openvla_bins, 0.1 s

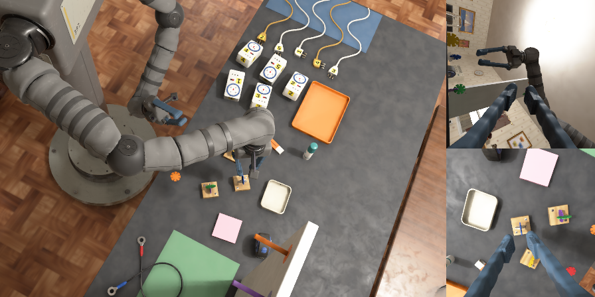R 70 63 1358, -8 48 87, -99 9 -14, 22. L -141 -98 1439, 63 24 -74, -40 -71 -58, 14. Camera 1390, 9 -39 -92

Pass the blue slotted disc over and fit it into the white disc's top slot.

128 128 127 128 128 128 45 128 128 128 128 128 128 29
